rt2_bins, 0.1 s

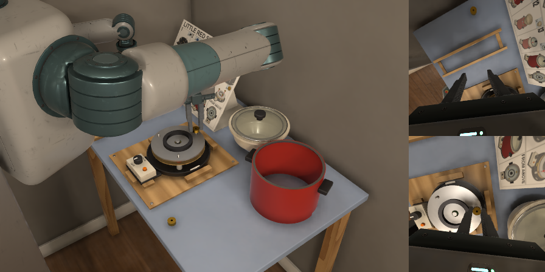R 600 6 104, 1 0 -100, 77 -63 1, 25. L 583 270 149, 0 0 -100, 81 -58 0, 64. Base. Camera -251 -666 961, 62 46 -64, 58 -81 -2

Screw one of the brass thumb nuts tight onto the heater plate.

0 128 128 127 128 128 128 255 128 128 128 128 128 128 128 128 128 128
